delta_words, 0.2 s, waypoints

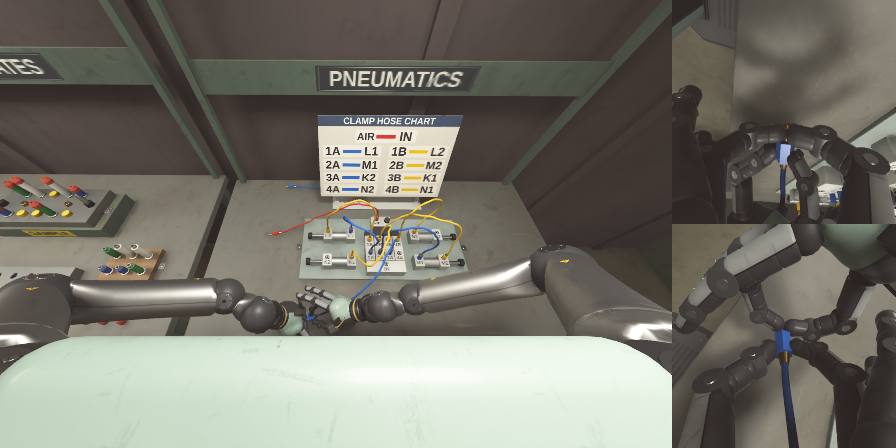R -66 734 130, -80 59 -1, -39 -51 77, 8, tips 0 -14 144, 23 85 142, 0 12 146, -23 85 142. L -93 752 122, 36 93 9, -24 0 97, 0, tips 0 11 129, 23 -79 145, 0 -6 130, -23 -78 145. Base. Head 0 57. Camera 817, 0 84 54, 100 0 0

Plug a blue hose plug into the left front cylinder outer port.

R up 1 tipaway 0 close 8t500525487i500497501m500462475r500499501 L right 0 open 2t500501499i500500500m500498499r500500500 B500500500
